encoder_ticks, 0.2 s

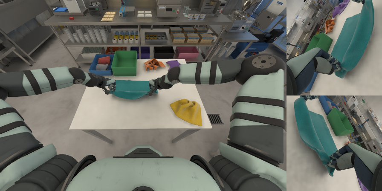R joints 116 25 55 109 40 17 -34, 520 -59 889, 0 0 -100, 91 42 0, 2, tips 12 28 105, 18 43 106, 4 42 105, -10 38 102. L joints 122 48 44 110 31 6 -59, 529 204 888, 0 0 -100, -89 46 0, 0, tips 12 -30 105, 18 -41 105, 3 -43 105, -10 -38 102. Torso joints 690. Base. Head 0 56. Camera 125 1 1411, 56 0 -83, 0 -100 0
3365,2335,2678,3292,2506,2239,1659,2,12,28,105,18,43,106,4,42,105,-10,38,102,3438,2592,2543,3296,2403,2120,1374,0,12,-30,105,18,-41,105,3,-43,105,-10,-38,102,690,0,0,2048,2048,2685

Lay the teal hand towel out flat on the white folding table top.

3351,2311,2694,3241,2543,2234,1700,0,18,69,82,15,19,92,4,32,99,-10,33,100,3425,2556,2554,3258,2419,2132,1435,0,18,-69,82,15,-18,93,4,-31,99,-10,-39,102,689,0,0,2048,2048,2686
